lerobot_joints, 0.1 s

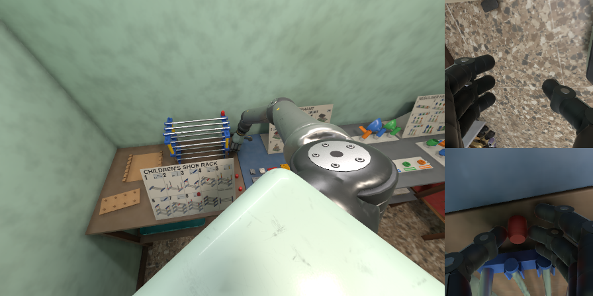R joints 64 49 -121 42 -25 31 -35, 549 -533 805, 19 22 -96, -76 65 0, 21, tips 0 -22 145, 23 25 146, 0 17 145, -23 25 146. L joints -8 12 -123 25 -12 -21 -108, -193 315 524, -32 25 -91, 50 -77 -39, 50, tips 0 34 145, 23 -33 147, 0 -33 147, -23 -33 147. Torso joints 896. Base. Head -41 52. Camera 109 -52 1616, 47 -41 -78, -66 -75 0
{"right_j1.pos": 64.2, "right_j2.pos": 49.0, "right_j3.pos": -121.0, "right_j4.pos": 42.3, "right_j5.pos": -25.5, "right_j6.pos": 31.5, "right_j7.pos": -34.6, "right_grip.pos": 17, "right_thumb_x.pos": 0.0, "right_thumb_y.pos": -21.9, "right_thumb_z.pos": 145.0, "right_index_x.pos": 23.0, "right_index_y.pos": 24.8, "right_index_z.pos": 146.3, "right_middle_x.pos": 0.0, "right_middle_y.pos": 16.8, "right_middle_z.pos": 144.7, "right_ring_x.pos": -23.0, "right_ring_y.pos": 25.1, "right_ring_z.pos": 146.3, "left_j1.pos": -7.5, "left_j2.pos": 11.8, "left_j3.pos": -122.9, "left_j4.pos": 25.3, "left_j5.pos": -12.3, "left_j6.pos": -21.1, "left_j7.pos": -108.0, "left_grip.pos": 40, "left_thumb_x.pos": 0.0, "left_thumb_y.pos": 34.5, "left_thumb_z.pos": 144.8, "left_index_x.pos": 23.0, "left_index_y.pos": -33.1, "left_index_z.pos": 146.6, "left_middle_x.pos": 0.0, "left_middle_y.pos": -33.1, "left_middle_z.pos": 146.6, "left_ring_x.pos": -23.0, "left_ring_y.pos": -33.1, "left_ring_z.pos": 146.6, "t1.pos": 895.6, "forward.pos": 0.0, "left.pos": 0.0, "turn_left.pos": 0.0, "pan.pos": -41.4, "tilt.pos": 51.6}

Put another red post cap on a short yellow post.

{"right_j1.pos": 64.2, "right_j2.pos": 48.9, "right_j3.pos": -121.0, "right_j4.pos": 42.2, "right_j5.pos": -25.4, "right_j6.pos": 31.5, "right_j7.pos": -34.6, "right_grip.pos": 2, "right_thumb_x.pos": 0.0, "right_thumb_y.pos": -17.9, "right_thumb_z.pos": 144.9, "right_index_x.pos": 23.0, "right_index_y.pos": 21.6, "right_index_z.pos": 147.3, "right_middle_x.pos": 0.0, "right_middle_y.pos": 0.5, "right_middle_z.pos": 137.3, "right_ring_x.pos": -23.0, "right_ring_y.pos": 24.3, "right_ring_z.pos": 146.4, "left_j1.pos": -7.5, "left_j2.pos": 11.9, "left_j3.pos": -122.9, "left_j4.pos": 25.4, "left_j5.pos": -12.3, "left_j6.pos": -21.2, "left_j7.pos": -108.0, "left_grip.pos": 40, "left_thumb_x.pos": 0.0, "left_thumb_y.pos": 34.8, "left_thumb_z.pos": 144.9, "left_index_x.pos": 23.0, "left_index_y.pos": -33.3, "left_index_z.pos": 146.7, "left_middle_x.pos": 0.0, "left_middle_y.pos": -33.3, "left_middle_z.pos": 146.7, "left_ring_x.pos": -23.0, "left_ring_y.pos": -33.3, "left_ring_z.pos": 146.7, "t1.pos": 895.6, "forward.pos": 0.0, "left.pos": 0.0, "turn_left.pos": 0.0, "pan.pos": -41.3, "tilt.pos": 51.6}
